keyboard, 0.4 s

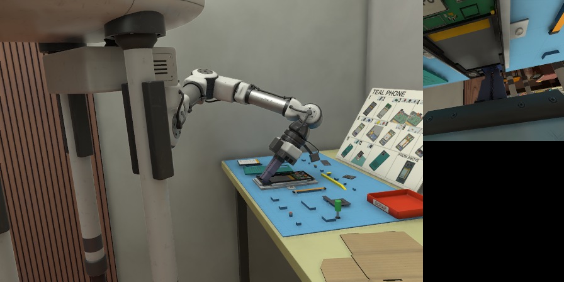R 143 316 956, -64 77 -10, 16 0 -99, 3. Base. Camera 346, -1 20 98, 100 6 0

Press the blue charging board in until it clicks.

> a3 f9 s1 z4
